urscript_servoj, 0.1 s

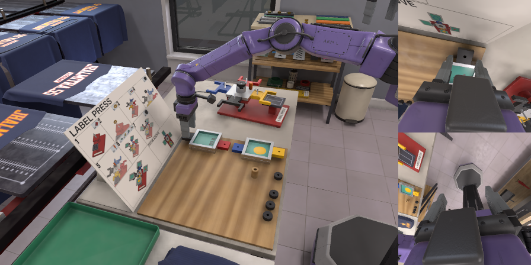R joints 128 20 89 101 89 115 -136, 358 12 389, 0 0 -100, 0 -100 0, 94. L joints 104 39 -38 46 52 -72 8, 435 707 62, 0 0 -100, 78 -63 0, 54. Torso joints 767. Base. Camera -416 963 693, 76 -27 -59, -35 -93 -4
servoj([2.2350, 0.3429, 1.5475, 1.7704, 1.5579, 2.0109, -2.3654]) # right
rq_move(0) # right
servoj([1.8150, 0.6816, -0.6557, 0.7981, 0.9136, -1.2511, 0.1392]) # left
rq_move(110) # left
set_torso([0.767])
set_base([0.000, 0.000, 0.0000])

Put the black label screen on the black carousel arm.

servoj([2.2349, 0.3419, 1.5473, 1.7694, 1.5578, 2.0110, -2.3655]) # right
servoj([1.7687, 0.6941, -0.6274, 0.7650, 0.9173, -1.2436, 0.1334]) # left
set_base([0.000, 0.000, -0.0003])
